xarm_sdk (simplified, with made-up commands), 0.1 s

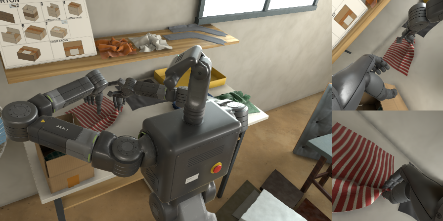R 680 -42 840, 0 0 -100, 100 6 0, 0, tips 14 35 125, 21 49 125, 4 49 126, -13 47 122, -28 49 110. L 465 151 1047, 0 0 -100, -98 17 0, 57, tips 15 -11 125, 21 -83 125, 4 -84 126, -13 -83 121, -28 -86 110. Base. Camera -507 483 1805, 65 -47 -60, -52 -85 10
right.set_servo_cartesian([679.8, -42.3, 840.2, -179.9, 0.0, 93.5])
right.set_gripper_position(0)
right.move_thumb(14.1, 35.0, 125.0)
right.move_index(20.7, 48.6, 124.9)
right.move_middle(4.3, 48.9, 125.9)
right.move_ring(-12.9, 47.0, 121.9)
right.move_little(-28.0, 48.9, 109.6)
left.set_servo_cartesian([465.2, 150.7, 1046.8, -179.9, -0.1, -100.0])
left.set_gripper_position(508)
left.move_thumb(14.9, -10.9, 124.8)
left.move_index(20.7, -82.8, 125.4)
left.move_middle(3.6, -83.7, 125.6)
left.move_ring(-12.8, -83.4, 121.2)
left.move_little(-27.7, -86.0, 109.6)
base.move(0.0, 0.0, 0.0)

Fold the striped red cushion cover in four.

right.set_servo_cartesian([670.1, -50.1, 839.5, -179.9, 0.1, 94.5])
right.move_thumb(16.5, 55.8, 117.6)
right.move_index(19.7, 38.0, 120.1)
right.move_middle(4.7, 43.9, 123.2)
right.move_ring(-12.9, 46.9, 121.9)
right.move_little(-28.0, 48.8, 109.6)
left.set_servo_cartesian([469.2, 145.8, 1030.8, -179.9, -0.1, -100.0])
left.set_gripper_position(510)
left.move_thumb(14.9, -10.7, 124.8)
left.move_index(20.7, -83.0, 125.4)
left.move_middle(3.7, -83.9, 125.6)
left.move_ring(-12.8, -83.5, 121.2)
left.move_little(-27.6, -85.9, 109.7)
